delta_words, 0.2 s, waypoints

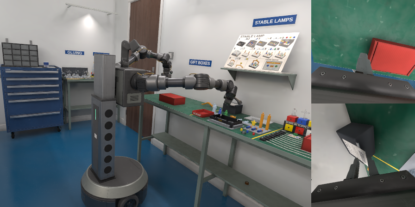R 624 328 1590, 28 59 76, -50 76 -41, 24. L 118 277 2013, 0 100 0, 59 0 -81, 0. Base. Camera 418, 2 23 97, 100 -7 0

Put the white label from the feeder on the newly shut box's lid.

R right 3 up 10 away 2 tipright 1 close 24 L right 1 near 1 tipright 1 B500500501
